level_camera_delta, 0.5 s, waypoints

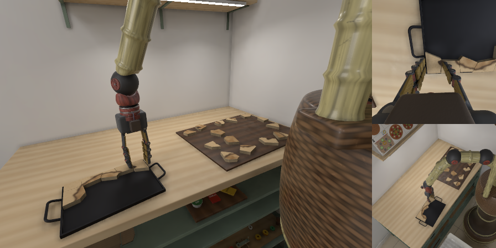R -191 346 554, 0 100 0, -85 0 -53, 51. Base. Camera 385, -2 36 93, 100 5 0

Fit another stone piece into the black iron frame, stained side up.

R512476516500505500500 B500500500
